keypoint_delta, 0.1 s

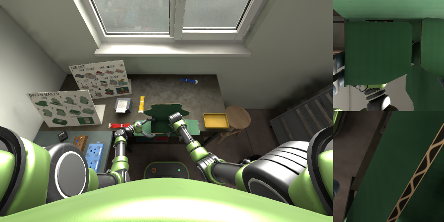R 74 957 316, -10 97 21, -53 -23 82, 126, tips 0 -71 146, 12 82 143, -12 81 143. L -102 890 325, 93 36 6, -2 -10 100, 106, tips 0 70 145, 12 -53 147, -12 -52 147. Base. Head 0 62. Camera 1701, 0 88 47, 100 0 0

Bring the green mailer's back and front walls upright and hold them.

R497506504504495493506510487t500496500i500492504m500493503 L501509501502506479500491512t500495502i500507499m500505500 B500500500
